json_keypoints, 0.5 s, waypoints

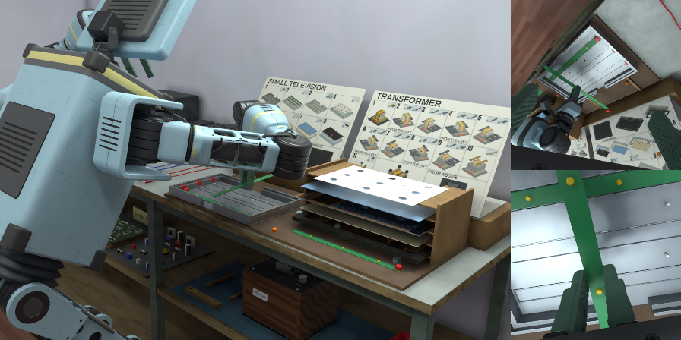R 493 -155 880, 2 1 -100, -5 100 0, 17. L 368 190 1174, 17 -45 -88, 86 50 -9, 110. Base. Camera -608 -1220 1353, 70 66 -28, 69 -72 3
{"right": {"points": [490.2, -155.6, 999.6, 494.2, -173.2, 879.6, 492.2, -136.5, 879.7]}, "left": {"points": [347.4, 244.3, 1279.2, 423.8, 222.7, 1168.2, 311.4, 158.2, 1179.6]}, "base": [0.0, 0.0, 0.000]}

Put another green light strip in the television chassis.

{"right": {"points": [485.3, -146.0, 989.1, 495.7, -156.1, 869.1, 477.9, -133.3, 869.1]}, "left": {"points": [347.5, 244.4, 1279.1, 423.8, 222.8, 1168.0, 311.5, 158.3, 1179.4]}}
